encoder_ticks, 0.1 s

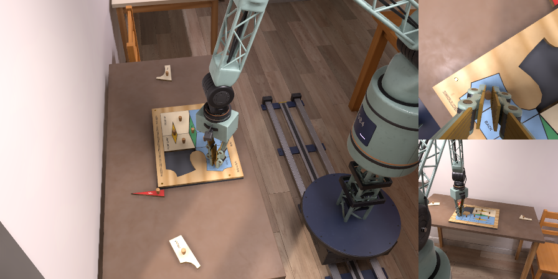R joints -4 49 115 0 15 -46, 717 52 42, 0 0 -100, 77 -64 0, 12. Torso joints 226. Camera 879 925 1123, -10 -67 -74, -99 15 0
1999,2611,3359,2045,2224,1526,12,226

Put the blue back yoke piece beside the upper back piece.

1999,2611,3359,2045,2224,1526,27,226
